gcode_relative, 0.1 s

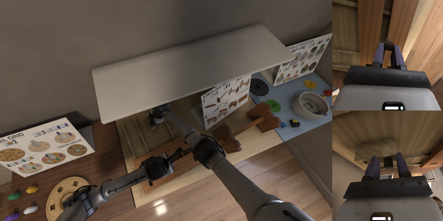R 505 52 83, -14 33 -93, -93 -37 1, 42. L 248 -23 170, 13 -34 -93, -93 -37 0, 21. Base. Head -5 66. Camera 219 -5 890, 41 -4 -91, -9 -100 0

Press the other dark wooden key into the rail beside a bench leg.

T1 G91 G1 X0.0 Y0.0 Z0.0 A0.0 B0.0 C0.0 S1.6
T2 G91 G1 X0.0 Y0.0 Z0.0 A0.0 B0.0 C0.0 S0.0
